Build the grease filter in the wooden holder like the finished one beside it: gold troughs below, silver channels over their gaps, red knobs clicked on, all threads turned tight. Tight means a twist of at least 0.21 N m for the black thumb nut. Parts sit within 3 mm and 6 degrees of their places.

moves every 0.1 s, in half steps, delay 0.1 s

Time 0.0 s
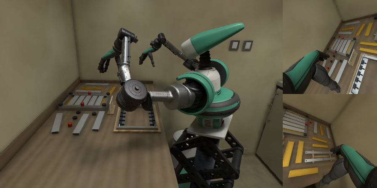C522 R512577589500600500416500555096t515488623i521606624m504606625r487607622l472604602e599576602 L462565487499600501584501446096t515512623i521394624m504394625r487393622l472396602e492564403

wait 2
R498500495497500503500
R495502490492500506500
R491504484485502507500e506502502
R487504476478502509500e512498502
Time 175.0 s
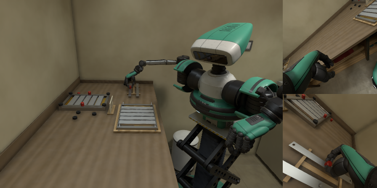C522 R479632615500600500400500497013t516530624i524556625m506561625r490543556l478542551e580572589 L579594368500600500600500505016t515469625i523439626m507438626r490460566l479461559e683571376

hold
R499500504
R501500504
R503502503
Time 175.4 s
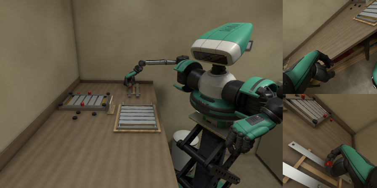C522 R479632616500600500400500497013t516530624i524556625m506561625r490543556l478542551e580572589 L579594368500600500600500505016t515469625i523439626m507438626r490460566l479461559e683571376

R504502499
R503502499
hold
Rt499511497
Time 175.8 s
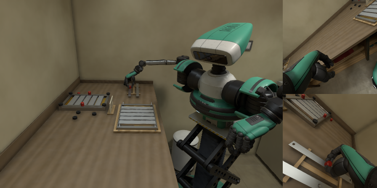C522 R479632616500600500400500497013t516530624i524556625m506561625r490543556l478542551e580572589 L579594368500600500600500505016t515469625i523439626m507438626r490460566l479461559e683571376

hold
hold
R500502500t500517495i498493497m500491496
R500504500t501519494i498492497m500490496
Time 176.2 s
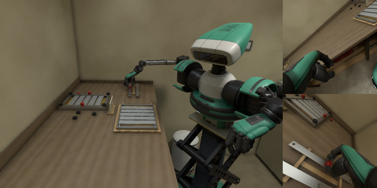C522 R479632615500600500400500497013t515530624i524556625m506561625r490543556l478542551e580573589 L579594368500600500600500505016t515469625i523439626m507438626r490460566l479461559e683571376

R500508500t501520494i498491497m499489496
R499512502
R499514502
R501518503t502523492i498490496m500488495
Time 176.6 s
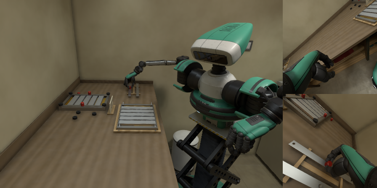C522 R479634615500600500400500497012t515530624i523555625m506560625r490543556l478542551e580573589 L579594367500600500600500505016t515469625i523439626m507438626r490460566l479461559e683571376

R501524503t502526490i498489495m500487494
R501530504t503528489i498488495m500486494
R501534504i497488494m499487494
R501536504499500497500i497488495m499487495
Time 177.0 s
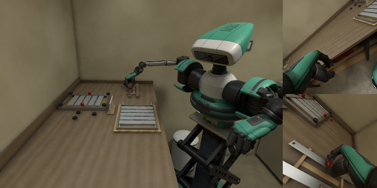C522 R479634615499600500400499497011t515531624i524553624m506560624r490543556l478542551e580574589 L580594367500600500600500505016t515469625i523439626m507438626r490460566l479461559e683571376

R501536504
R500536506499500497500
R500534506
hold
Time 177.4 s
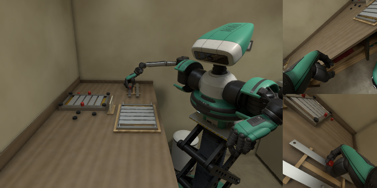C522 R479636615499600500400499497005t518533623i523547622m506558624r490543556l478542551e580574589 L580594367500600500600500505016t515469625i523439626m507438626r490460566l479461559e683571376

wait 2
R503522510t500522492i498496499m500490496
R503518510t499520493i499497499m500491497
R503508510t499518494i499498499m500492497
R503500510t499517494
R502490507t499516495i499498499
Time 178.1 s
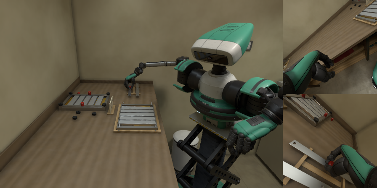C522 R479636615499600500400499497005t518533623i523548623m506559624r490543556l478542551e580574589 L579594367500600500600500505016t515469625i523439626m507438626r490460566l479461559e683571376

R501480503t499515495
R500476500t499516495i499495498m500489496
R501476498t499515495
R500484500
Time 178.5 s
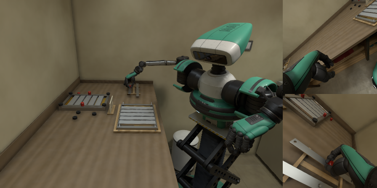C522 R479632616500600500400500498005t518534624i523549623m506560626r490543556l478542551e580573589 L579594368500600500600500505016t515469625i523439626m507438626r490460566l479461559e683571376

R500490500
R500494500
hold
R501496498
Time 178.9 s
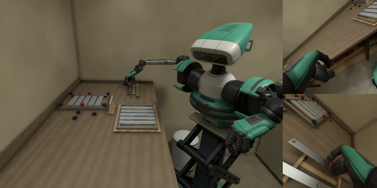C522 R479631616500600500400500498005t518534624i523548623m506560626r490543556l478542551e580572589 L579594368500600500600500505016t515469625i523439626m507438626r490460566l479461559e683571376

hold
hold
hold
R500502500i499497499m499488494
R500506500
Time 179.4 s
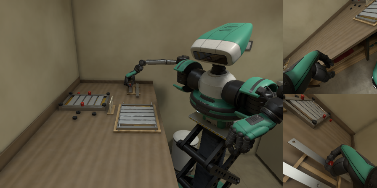C522 R479631616500600500400500498005t518534624i523548623m506560626r490543556l478542551e580572589 L579594368500600500600500505016t515469625i523439626m507438626r490460566l479461559e683571376

R500510500
R500514500
R500516500
R500514500
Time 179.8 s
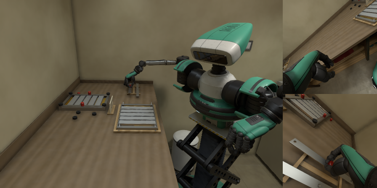C522 R479634616500600500400500497005t518534624i523548623m505560625r490543556l478542551e580573589 L579594368500600500600500505016t515469625i523439626m507438626r490460566l479461559e683571376

R500510500m500488495
hold
R500502500
hold
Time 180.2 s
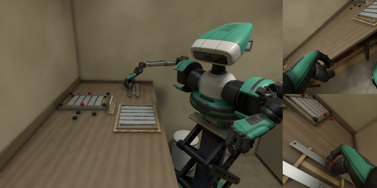C522 R479635616500600500400500498005t518534624i523548623m506560625r490543556l478542551e580574589 L579594368500600500600500505016t515469625i523439626m507438626r490460566l479461559e683571376

hold
R500504500t500511497m500491496
Rt500504499i500499500m500497499
R502504501t500499500i500501500m500501500
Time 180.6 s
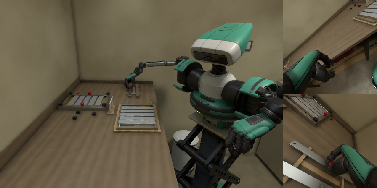C522 R479636616500600500400500498005t518533624i523548623m506559625r490543556l478542551e580574589 L579594368500600500600500505016t515469625i523439626m507438626r490460566l479461559e683571376

Ri500502500m500502500
Rt500499500i500503500m500502500
Rt500498500i500504500m500502500
Rt499494500i501510501m500506500r500499501l500499501
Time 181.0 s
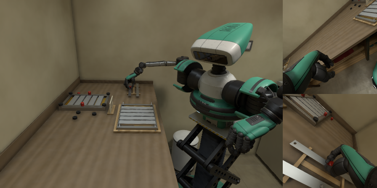C522 R479636616500600500400500497009t518532624i523549623m506562625r490543556l478542551e580574589 L579594367500600500600500505016t515469625i523439626m507438626r490460566l479461559e683571376

Rt498487500i502523502m500510500r500499502
R499500502t497486500i501528502m500509500r500498506l501498505
R499498502t498493500i501527501r500499504l500499503
R501494503t498500500i500507501r500497504l501498506
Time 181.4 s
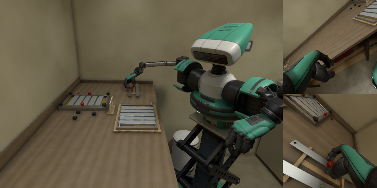C522 R479636616500600500400500498037t516519624i524573625m506571625r490541560l478540554e580574589 L579594368500600500600500505016t515469625i523439626m507438626r490460566l479461559e683571376

R503490503i500497501r500498503
R505490504i500493501r500499503l501499504
R505490504r500500502
Ri500498500r500500502
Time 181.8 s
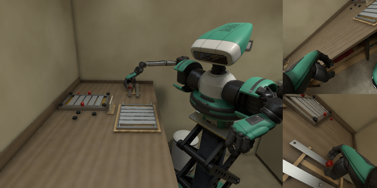C522 R480634617500600500400500497037t515521624i524574625m506572625r490539564l479539559e581574589 L579594368500600500600500505016t515469625i523439626m507438626r490460566l479461559e683571376

R501496503r500501502
hold
R500498500
hold
